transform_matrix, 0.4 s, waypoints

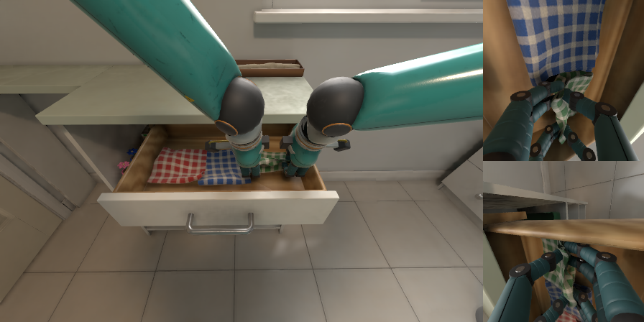R 521 -121 727, 48 1 -88, -88 1 -48, 0, tips 0 -7 143, 12 9 146, -12 9 145. L 520 -27 725, 46 -14 -88, 89 -1 47, 0, tips 0 4 141, 12 -8 144, -12 -9 145. Base. Head 0 44. Camera 190 0 1046, 72 0 -69, 0 -100 0
right matrix: -0.005 -0.877 0.480 0.521 -1.000 0.009 0.005 -0.121 -0.009 -0.480 -0.877 0.727; gripper: 0.000; thumb: 0.000 -0.007 0.143; index: 0.012 0.009 0.146; middle: -0.012 0.009 0.145
left matrix: 0.079 0.885 0.459 0.520 0.990 -0.014 -0.142 -0.027 -0.119 0.465 -0.877 0.725; gripper: 0.000; thumb: 0.000 0.004 0.141; index: 0.012 -0.008 0.144; middle: -0.012 -0.009 0.145
base: 0.000 0.000 0.000
head: 0.001 0.767

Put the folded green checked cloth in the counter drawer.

right matrix: -0.005 -0.886 0.464 0.517 -1.000 0.009 0.005 -0.122 -0.009 -0.464 -0.886 0.724; thumb: 0.000 0.011 0.132; index: 0.012 -0.009 0.137; middle: -0.012 -0.008 0.137
left matrix: 0.079 0.893 0.443 0.516 0.990 -0.016 -0.143 -0.028 -0.121 0.449 -0.885 0.722; thumb: 0.000 -0.011 0.132; index: 0.012 0.007 0.137; middle: -0.012 0.007 0.137
